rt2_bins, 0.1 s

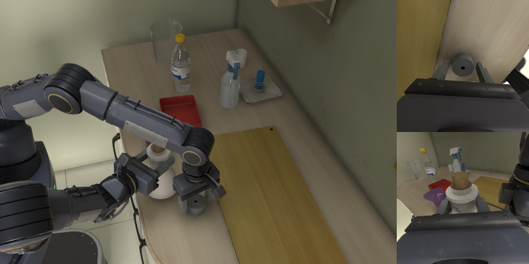R 496 16 120, 68 71 -17, 72 -69 0, 53. L 578 -81 31, 0 1 -100, -91 -40 0, 66. Base. Camera 490 -688 918, 10 70 -71, 99 -13 2

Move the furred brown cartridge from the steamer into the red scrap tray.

0 128 128 128 128 128 128 154 128 128 142 128 128 127 149 128 128 128
